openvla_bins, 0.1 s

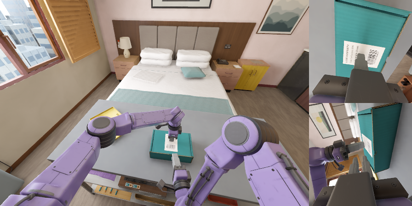R 104 277 597, -5 -47 88, -2 88 47, 14. L 104 221 719, 0 77 64, -13 64 -76, 0. Base. Camera 1551, 0 -77 -64

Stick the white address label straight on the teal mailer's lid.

128 128 128 128 128 128 38 128 129 129 128 128 128 0 128 128 128
